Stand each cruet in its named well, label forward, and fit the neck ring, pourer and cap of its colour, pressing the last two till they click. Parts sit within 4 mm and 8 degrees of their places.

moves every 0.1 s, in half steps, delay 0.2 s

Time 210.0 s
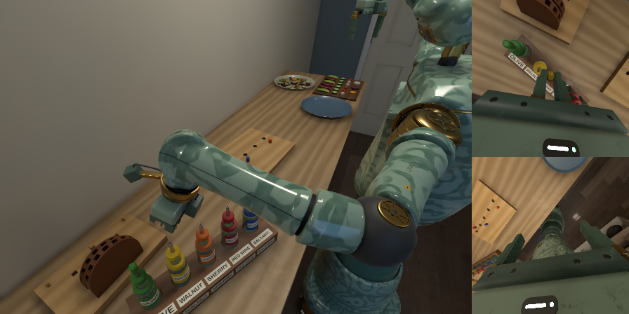C538 R623549501500600500594500534110e687527513 L459605328472595511534499594015e541568297

L499518498
L500516500
hold
L500504500
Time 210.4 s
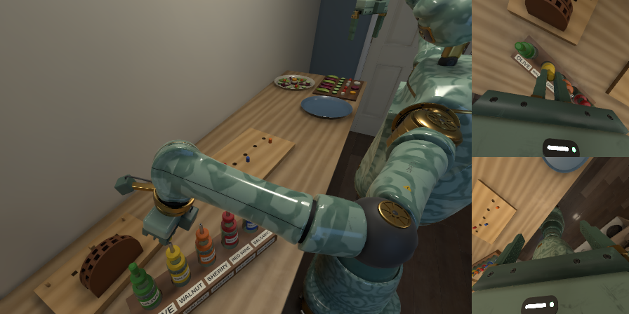C538 R623549501500600500594500534110e687527513 L457608324471595511534500594015e541568296

hold
hold
hold
L502504501
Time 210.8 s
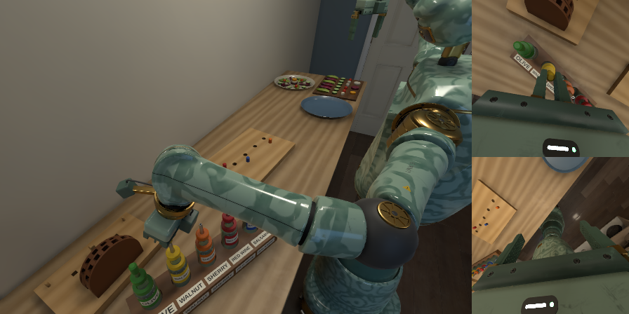C538 R623549501500600500594500534110e687527513 L457609324471595511534500594015e541568296

L502508501
L500508500
L500508500
L500508500
L502508499
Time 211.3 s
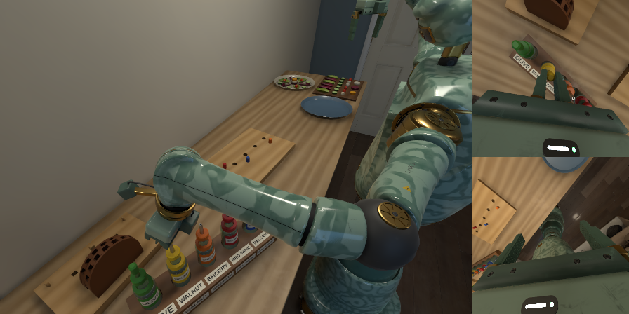C538 R623549501500600500594500534110e687527513 L457610324471595511534500594015e542568296

hold
hold
hold
L500508500
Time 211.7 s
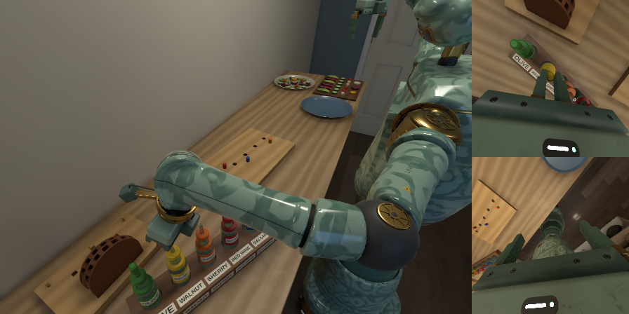C538 R623549501500600500594500534110e687527513 L457612324471595511534500594015e542569296

L500516500
L500520500
L500518500
L502516499
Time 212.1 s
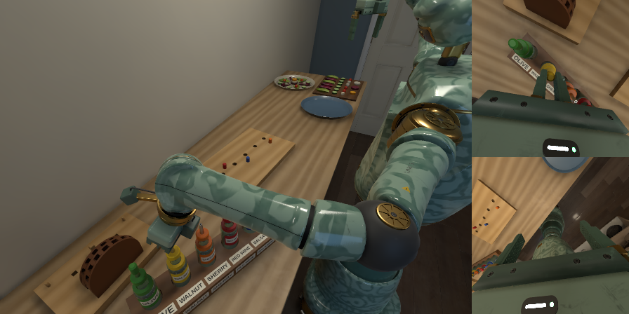C538 R623549501500600500594500534110e687527513 L457614324471595511534500594015e542569296

L500522500
L499526498
L499528498
hold
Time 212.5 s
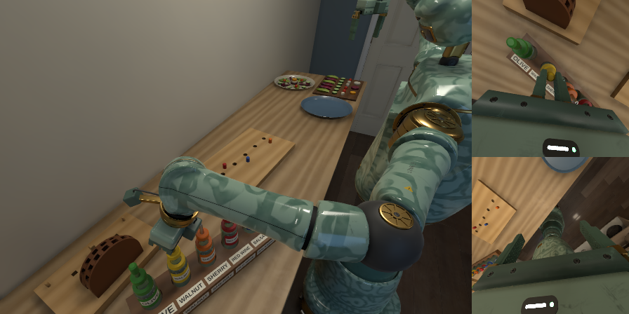C538 R624549501499600500594500534110e687527513 L457615324470595511534500594016e542569295

L499524498
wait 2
L499512498
L499504498499500496516
L499502498
